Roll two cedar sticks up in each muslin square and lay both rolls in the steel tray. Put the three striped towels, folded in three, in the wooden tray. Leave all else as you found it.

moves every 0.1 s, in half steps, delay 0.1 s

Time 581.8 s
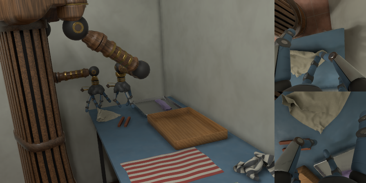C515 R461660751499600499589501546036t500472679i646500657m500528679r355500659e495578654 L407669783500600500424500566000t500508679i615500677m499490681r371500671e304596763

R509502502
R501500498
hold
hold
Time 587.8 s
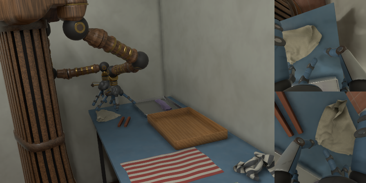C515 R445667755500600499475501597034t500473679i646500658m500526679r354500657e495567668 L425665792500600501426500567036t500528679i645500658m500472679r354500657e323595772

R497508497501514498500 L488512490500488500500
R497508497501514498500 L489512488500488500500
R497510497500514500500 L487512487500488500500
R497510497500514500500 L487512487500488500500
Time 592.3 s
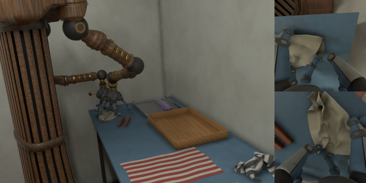C515 R443678757500600500497500600000t500497678i622500674m500515676r379500675e488574669 L421678787500600500414500551000t500503678i619500676m500484677r379500675e319602762

R498484496t500516490i498500501m500479488 L498486496t500485490m500523486r502500500
R498480496t500516490m500480488 L497478497t500486491m500522487
R498480496t500515490i498500500m500481489 L497476497m500521488r501500500
R497478497 L498478496r502500501
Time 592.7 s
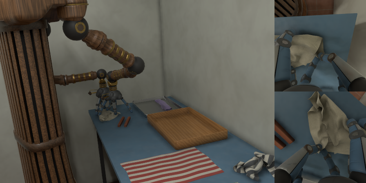C515 R443675757500600500497500600000t500496678i620500676m500514677r379500676e489573668 L421675787500600500414500551000t500503678i616500677m500484678r382500676e319601762

R498480499t500515491i498500501m500482490e505488507 L500482497t500487491m500520488
R500488497i497500501 L500488497
Rt500514491
L498498499t500487492m500519489
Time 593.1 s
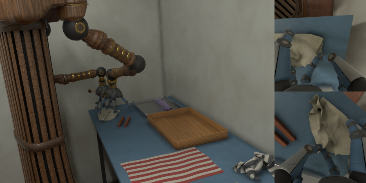C515 R442672757500600500497500600000t500496679i616500677m500514677r379500676e491571669 L420672786500600500414500551000t500503678i616500677m500485678r384500677e318601763

hold
hold
hold
Rm500483490
hold
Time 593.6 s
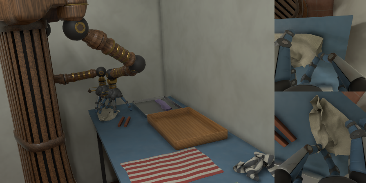C515 R442672757500600500497500600000t500496679i615500677m500514677r379500676e490571669 L420672787500600500414500551000t500503678i616500677m500485678r384500677e318601763

hold
hold
hold
hold
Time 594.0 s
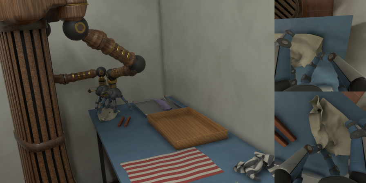C515 R442672757500600500497500600000t500496679i615500677m500514677r379500676e490571669 L420672787500600500414500551000t500503678i616500677m500485678r384500677e318601763

hold
hold
hold
hold
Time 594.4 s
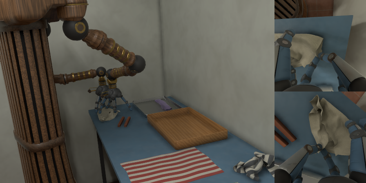C515 R442672757500600500497500600000t500496679i615500677m500514677r379500676e490571669 L420672787500600500414500551000t500503678i616500677m500485678r384500677e318601763

hold
hold
hold
hold
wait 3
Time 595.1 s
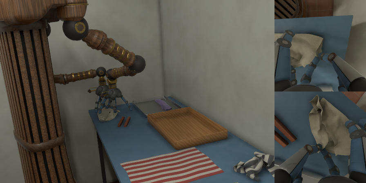C515 R442672757500600500497500600000t500496679i615500677m500514677r379500676e490571669 L420672787500600500414500551000t500503678i616500677m500485678r384500677e318601763

hold
R498482493502496501500 L503482497501504498500
R495466491503492500500t500514492m500484491 L505464497502508494500m500518490
R493460489503492500500t500513492 L508458496502508494500t500488493
R492460488504492501500m500485491 L507460495502508494500m500517490
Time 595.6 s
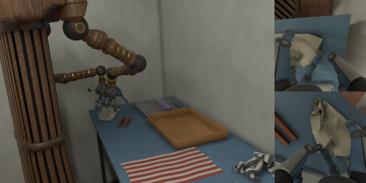C515 R441666755500600502492498600000t500496679i615500677m500514677r379500676e493570667 L422666787503600502417502555000t500504678i616500677m500485678r384500677e317600764

R495460491504492501500e518482494 L507462495502508494500
R493460489502492501500e516478500 L507462498501508493500
R492460488502492501500 L505460497501508493500t500489493
R493460489503492500500 L503460497503508493500
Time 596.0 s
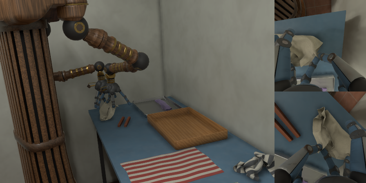C515 R440658754499600504487496599000t500496679i615500677m500514677r379500676e497566665 L423658786508600502420505560000t500503678i616500677m500485678r384500677e315598766

R492462491503492500500 L504460495503510493500
R490462490502492501500 L502462494503510493500m500516491
R490462490502492501500 L501462496503510493500
R489460491502492501500e510480503 L500462497503510493500
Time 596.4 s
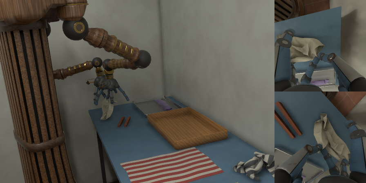C515 R438650752499600506480494598000t500496679i615500677m500514677r379500676e500563664 L424650786514599504425508566000t500503678i616500677m500485678r384500677e312595768

R489460491502494501500e511478506 L498460496503510493500
R490462490502494501500 L499460494503512493500
R490462490502492501500 L499462494503512493500
R491464492502492501500 L499464494503510493500
